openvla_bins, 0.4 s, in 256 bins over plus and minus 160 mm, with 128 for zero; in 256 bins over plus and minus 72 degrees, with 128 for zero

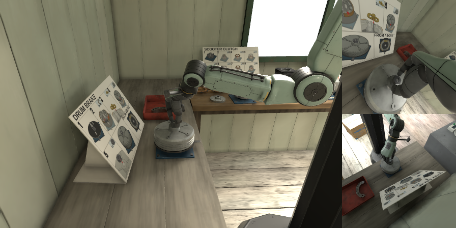R 13 27 918, 1 89 45, -41 -41 82, 21, tips 20 28 148, 20 84 150, 8 52 89, -13 48 80. Camera 575, 0 -89 -45

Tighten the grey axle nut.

128 128 128 127 87 107 45 128 128 128 128 128 128 128 128 128 128 128 128
